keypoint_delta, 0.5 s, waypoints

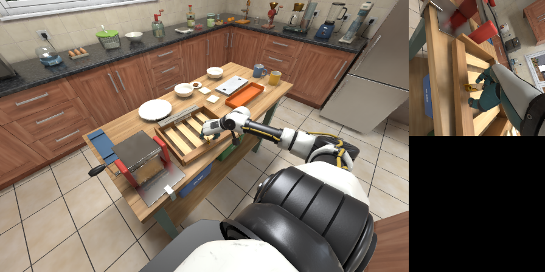R 18 593 524, -11 94 31, -99 -10 -6, 27, tips 15 18 124, 15 76 125, 6 43 74, -10 40 64, -21 39 57. Base. Head -41 48. Camera 656, 0 74 67, 100 0 0

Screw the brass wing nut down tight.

R515492532522507467515516448t500499500i500500500m500500500r500500502l500500502 B500500500 E501500
